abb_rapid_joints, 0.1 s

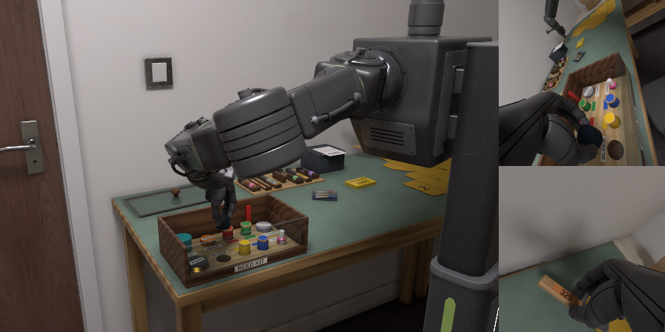R joints 83 64 -116 65 59 -61 104, 501 -607 52, 0 0 -100, 11 -99 0, 9, tips 12 28 104, 20 49 106, 5 50 105, -8 34 48, -18 34 44. L joints 99 107 -122 128 106 -51 -60, 295 327 114, 0 0 -100, -36 93 0, 24, tips 13 -21 104, 20 -58 105, 5 -58 105, -9 -35 47, -19 -35 42. Torso joints 768. Base. Camera -348 876 500, 68 -67 -31, -70 -71 0
T_ROB_R: MoveAbsJ [83.0,64.4,-116.2,65.0,59.4,-61.1,103.6], vmax, fine, tool0;
T_ROB_R: g_MoveTo 9.2;
T_ROB_R: Set_thumb [12.1,27.6,104.3];
T_ROB_R: Set_index [20.0,48.7,105.9];
T_ROB_R: Set_middle [5.5,50.1,105.4];
T_ROB_R: Set_ring [-8.0,34.3,48.0];
T_ROB_R: Set_little [-18.0,33.9,43.8];
T_ROB_L: MoveAbsJ [99.4,107.3,-121.7,128.5,106.0,-50.9,-60.4], vmax, fine, tool0;
T_ROB_L: g_MoveTo 24.0;
T_ROB_L: Set_thumb [12.9,-21.2,104.0];
T_ROB_L: Set_index [19.8,-57.7,105.2];
T_ROB_L: Set_middle [5.1,-57.8,105.0];
T_ROB_L: Set_ring [-8.8,-35.4,46.8];
T_ROB_L: Set_little [-19.0,-34.8,42.5];
Set_torso [767.8];
Set_base [0.0,0.0,0.0];

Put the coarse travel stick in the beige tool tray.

T_ROB_R: MoveAbsJ [82.9,64.4,-116.2,65.0,59.4,-61.0,103.6], vmax, fine, tool0;
T_ROB_R: g_MoveTo 0.0;
T_ROB_R: Set_thumb [14.3,42.6,99.2];
T_ROB_R: Set_index [18.2,39.7,102.7];
T_ROB_R: Set_middle [5.4,43.6,102.8];
T_ROB_R: Set_ring [-8.1,34.0,48.4];
T_ROB_R: Set_little [-17.8,34.0,43.7];
T_ROB_L: MoveAbsJ [96.7,103.4,-127.2,125.1,105.9,-43.3,-64.3], vmax, fine, tool0;
T_ROB_L: g_MoveTo 9.4;
T_ROB_L: Set_thumb [14.5,-36.0,100.1];
T_ROB_L: Set_index [18.8,-49.8,103.3];
T_ROB_L: Set_middle [5.0,-51.1,102.9];
T_ROB_L: Set_ring [-8.9,-35.6,46.6];
T_ROB_L: Set_little [-18.7,-34.8,42.4];
